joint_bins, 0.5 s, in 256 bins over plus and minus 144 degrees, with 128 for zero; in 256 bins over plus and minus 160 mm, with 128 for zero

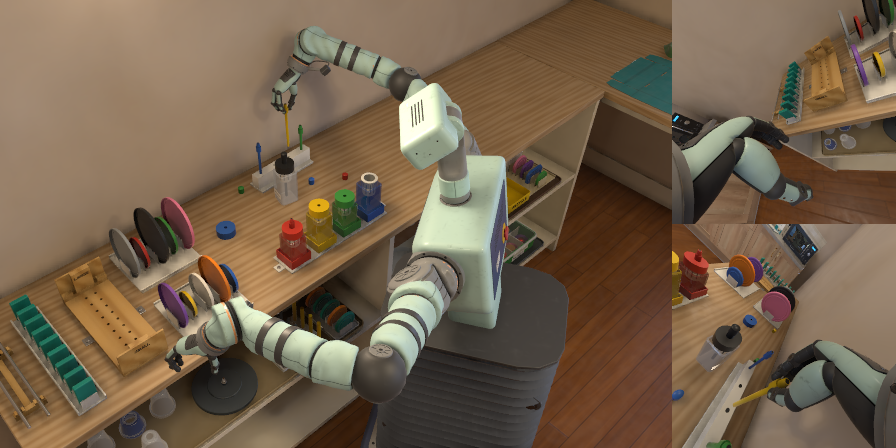R joints 81 75 -48 58 141 -96 -19, 612 -411 231, 0 0 -100, 64 77 0, 8, tips 13 28 104, 20 48 106, 5 49 105. L joints 66 114 -57 111 105 -57 48, 485 464 201, 0 0 -100, -99 -14 0, 60, tips 13 -3 104, 20 -75 105, 6 -76 105. Torso joints 187. Base. Camera -23 1183 1361, 21 -70 -68, -96 -29 0

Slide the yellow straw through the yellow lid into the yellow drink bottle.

135 131 128 140 135 122 138 0 128 128 128 128 128 128 128 128 128 128 128 128 128 128 128 128 191 128 128 128 128 128 128 128 128 128 128 128 128 128
